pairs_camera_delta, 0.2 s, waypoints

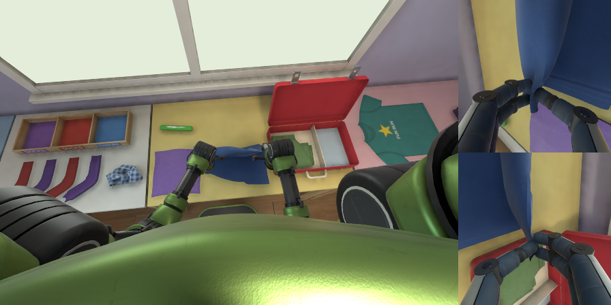R 171 -8 905, -6 -29 95, -5 -95 -29, 0, tips 0 -5 142, 12 7 144, -12 6 144. L -105 2 975, -6 -29 96, 3 96 29, 2, tips 0 8 142, 12 -11 145, -12 -11 145. Base. Head -6 69. Camera 1001, 0 -36 -93

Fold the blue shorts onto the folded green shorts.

R: position x=+2 y=+26 z=+6 rotation rx=+0.4 ry=-0.9 rz=+1.9 thumb thumb_x=+0 thumb_y=+14 thumb_z=-7 index index_x=+0 index_y=-11 index_z=-5 middle middle_x=+0 middle_y=-12 middle_z=-6 | L: position x=+1 y=+13 z=+4 rotation rx=+0.4 ry=-0.6 rz=+1.3 grip=-2 thumb thumb_x=+0 thumb_y=-15 thumb_z=-8 index index_x=+0 index_y=+15 index_z=-6 middle middle_x=+0 middle_y=+14 middle_z=-6 | base forward=+0 left=+0 turn_left=+0.0 | head pan=+0.1 tilt=+0.0
